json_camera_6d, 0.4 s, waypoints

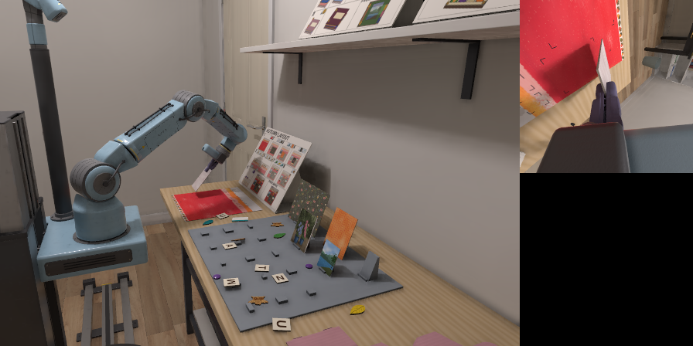R -222 -12 1587, -61 79 -4, -69 -55 -46, 1. Base. Camera 541, 0 -96 -28
{"arm": {"position": [-0.222, -0.012, 1.587], "rotation": [0.387, 0.252, -0.887, -0.694, -0.554, -0.460], "gripper": 0.001}, "base": [0.000, 0.000, 0.000]}

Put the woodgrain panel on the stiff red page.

{"arm": {"position": [-0.222, -0.010, 1.586], "rotation": [0.386, 0.253, -0.887, -0.694, -0.554, -0.460], "gripper": 0.000}, "base": [0.000, -0.002, 0.000]}
